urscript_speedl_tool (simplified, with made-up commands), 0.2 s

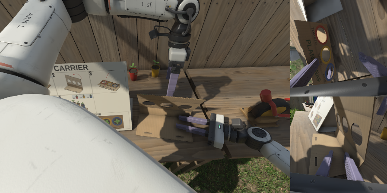R 166 465 248, -84 33 42, 44 0 90, 36. L 105 326 349, -1 99 -11, 14 11 98, 128. Base. Head 36 49. Camera 1303, 0 75 66, 100 0 0

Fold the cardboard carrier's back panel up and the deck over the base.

right: speedl(in_tool([0.000, 0.000, 0.000, 0.00, 0.00, 0.00]), a=5)
right: rq_move(184)
left: speedl(in_tool([0.000, -0.172, 0.104, 0.29, -0.01, -0.01]), a=5)
left: rq_move(0)
set_base([0.000, 0.000, 0.00])
set_head([0.00, 0.00])
